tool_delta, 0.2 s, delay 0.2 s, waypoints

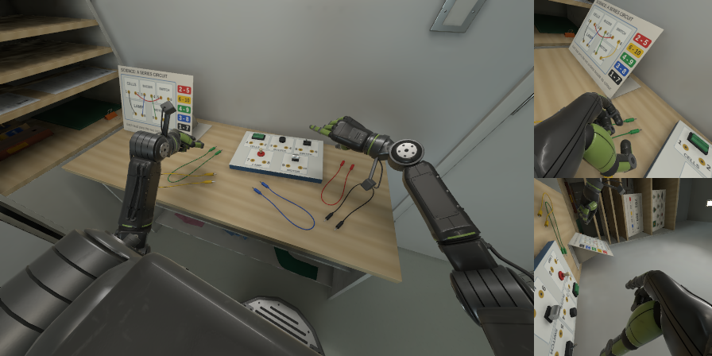R 193 344 490, -25 55 80, -82 -56 12, 72, tips 15 -12 123, 16 105 124, 6 44 74, -10 40 66, -21 39 60. L -247 392 528, 55 64 54, 74 -8 -67, 13, tips 17 -26 106, 18 -64 107, 6 -44 74, -10 -40 66, -21 -39 59. Base. Head 26 48. Camera 538, 0 74 67, 100 0 0

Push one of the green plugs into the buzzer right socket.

R500500501501499500499t500500500i500500500m500500500r500499500l501500500 L495478568509478501488t501488496i502510497m501500498r500500499l501500498
